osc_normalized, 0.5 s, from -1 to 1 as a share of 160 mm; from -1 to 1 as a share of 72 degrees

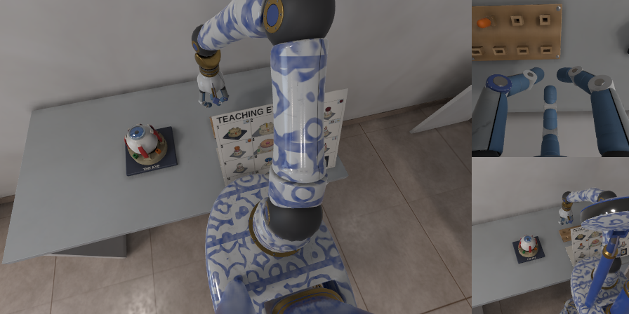R 537 76 136, 6 0 -100, 53 85 3, 20, tips 0 -18 147, 15 9 146, -15 9 147. Base. Head -15 64. Camera 0 135 761, 42 -11 -90, -26 -97 0

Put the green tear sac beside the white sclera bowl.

[-0.270, -0.725, -0.151, 0.041, -0.013, -0.574, 0.72, 0.000, 0.000, 0.000, 0.000, 0.000, 0.000, 0.000, 0.000, 0.000, 0.000, 0.000, 0.000, 0.000, 0.000]
